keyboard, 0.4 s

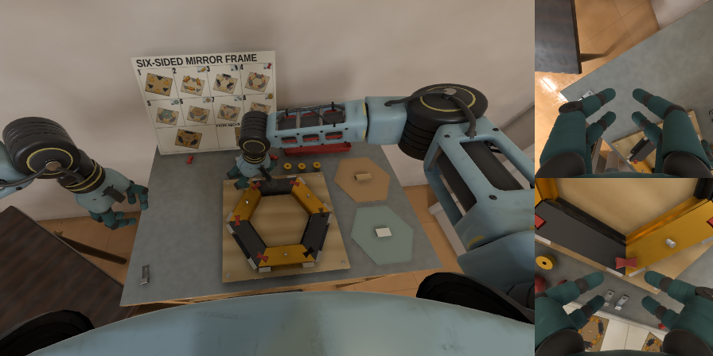R -45 530 335, -10 98 14, -81 0 -59, 46, tips 19 -30 115, 19 32 117, -19 31 116, -19 -34 118. L -316 446 191, 0 100 0, 41 0 91, 21, tips 19 19 131, 19 -19 131, -19 -19 131, -19 19 131. Base. Head -5 58. Camera 587, 0 85 53, 100 0 0

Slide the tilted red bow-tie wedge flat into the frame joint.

R> f1 s1 x14 thumb 0 3 -2 index 0 -3 -2 middle 0 -3 -2 ring 0 3 -1
